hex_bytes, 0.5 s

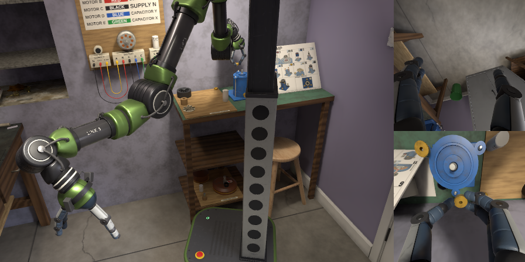R 222 607 1939, -1 100 0, -95 -1 -30, 16, tips 0 -16 145, 12 17 146, -12 17 146. L -305 597 580, 0 100 0, 98 0 -19, 126, tips 0 75 145, 12 -74 147, -12 -74 147. Base. Camera 806, -2 49 87, 100 5 0

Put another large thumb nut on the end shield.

7F87E17F8800800800FD88008008008008008008008008008007FD801800800800000800800800800800800800800800800800800
